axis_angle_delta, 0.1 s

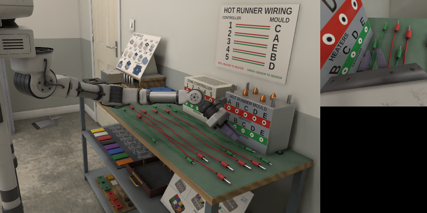R 919 -279 50, 42 -70 -58, -87 -48 -5, 19. Base. Camera 147 -995 505, 48 82 -32, 87 -50 3

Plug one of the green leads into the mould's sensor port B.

position: 0.2 -0.4 -0.2
base: 0.0 0.0 0.0
